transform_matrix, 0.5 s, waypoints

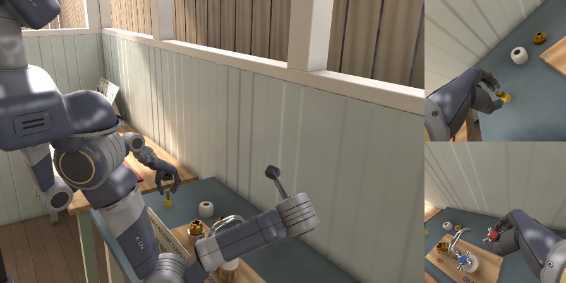R 481 -347 220, 8 71 -70, 99 -11 0, 12, tips 15 27 124, 15 64 125, 6 45 62, -10 43 55, -22 42 51. L 547 204 71, 0 0 -100, -96 27 0, 26, tips 15 -27 125, 24 -67 125, 6 -67 125, -10 -40 66, -22 -39 60. Base. Camera -198 -841 740, 64 69 -35, 73 -68 0
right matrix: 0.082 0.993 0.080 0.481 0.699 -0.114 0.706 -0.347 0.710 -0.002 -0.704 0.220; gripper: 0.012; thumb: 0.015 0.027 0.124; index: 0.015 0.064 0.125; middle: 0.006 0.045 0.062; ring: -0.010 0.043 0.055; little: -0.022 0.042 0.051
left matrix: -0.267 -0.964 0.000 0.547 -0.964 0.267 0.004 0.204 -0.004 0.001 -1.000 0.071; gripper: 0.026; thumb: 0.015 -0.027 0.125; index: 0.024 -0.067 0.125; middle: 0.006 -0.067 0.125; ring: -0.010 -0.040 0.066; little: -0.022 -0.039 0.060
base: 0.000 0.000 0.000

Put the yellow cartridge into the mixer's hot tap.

right gripper: 0.000; thumb: 0.020 0.066 0.107; index: 0.023 0.026 0.104; ring: -0.010 0.042 0.055; little: -0.021 0.042 0.051
left matrix: -0.267 -0.964 0.001 0.547 -0.964 0.267 0.004 0.204 -0.004 0.000 -1.000 0.053; thumb: 0.015 -0.026 0.125; index: 0.024 -0.068 0.126; little: -0.021 -0.039 0.060
